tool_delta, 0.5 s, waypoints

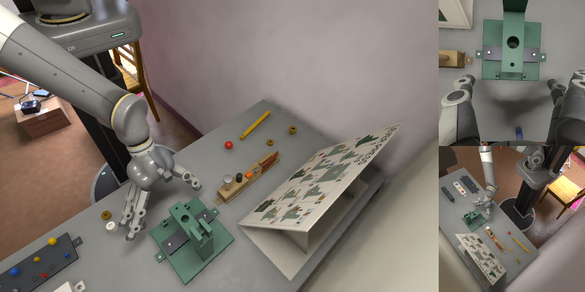R -136 585 290, 24 92 -30, -76 -1 -65, 152, tips 0 -90 176, 30 122 160, 0 88 179, -30 122 160. Camera 667, 0 76 64, 100 0 0

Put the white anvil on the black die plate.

R461556484482516522463t500518500i500504496m500476499r500504496
